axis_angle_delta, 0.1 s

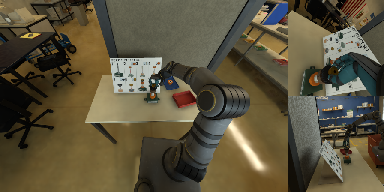R 511 143 1000, -1 -2 -100, 59 81 -2, 21, tips 13 24 104, 20 56 105, 5 58 105. Base. Camera 14 166 1510, 61 6 -79, 10 -100 0

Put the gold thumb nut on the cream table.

position: 0.2 0.0 0.3; rotation: 0.04 0.00 1.00 36.0; gripper: 0.6; thumb: -0.1 1.7 -0.6; index: -0.1 -0.9 -0.2; middle: 0.0 -1.1 -0.4
base: 0.0 0.0 0.0
